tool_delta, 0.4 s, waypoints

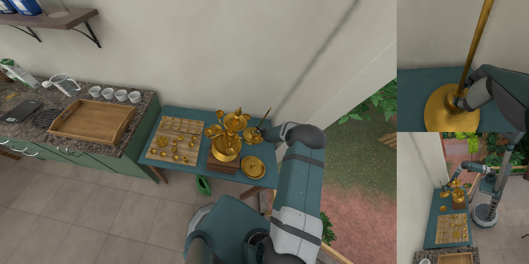R 440 821 562, -26 89 37, 80 -2 60, 12, tips 17 29 124, 16 66 125, 7 45 63. Base. Head 40 56. Camera 895, 0 83 56, 100 0 0

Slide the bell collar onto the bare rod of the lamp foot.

R500500500500500500513t499491500i499508500m500498508 B500500500
